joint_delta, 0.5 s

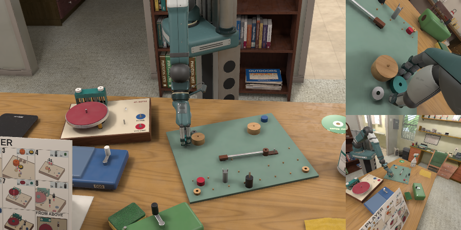R joints -66 48 109 -14 0, 278 519 24, 0 0 -100, 41 91 0, 43, tips 15 17 125, 24 76 125, 6 76 125. Torso joints 624. Base. Camera 680 1598 924, -26 -78 -57, -93 36 -6

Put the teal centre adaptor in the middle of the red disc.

R500500501499500485t500509500i500493500m500493500 B500500500
